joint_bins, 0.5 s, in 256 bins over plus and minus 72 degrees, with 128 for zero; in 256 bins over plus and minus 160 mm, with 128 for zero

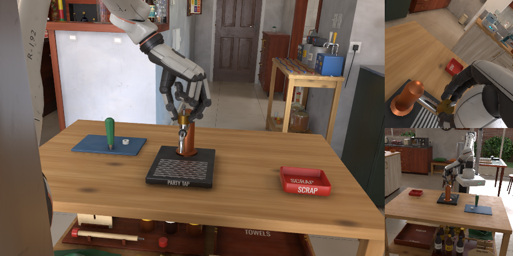R joints 24 22 91 -64 85 76, 540 -359 176, -2 1 -100, -36 -93 0, 25, tips 22 44 176, 34 89 178, 9 90 177, -14 57 86, -30 57 77. Torso joints 454. Camera -264 -118 443, 89 -30 -34, -31 -95 3

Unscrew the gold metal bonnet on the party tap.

142 107 156 165 57 67 18 129 132 127 128 127 128 128 127 128 127 129 124 127 129 126 128
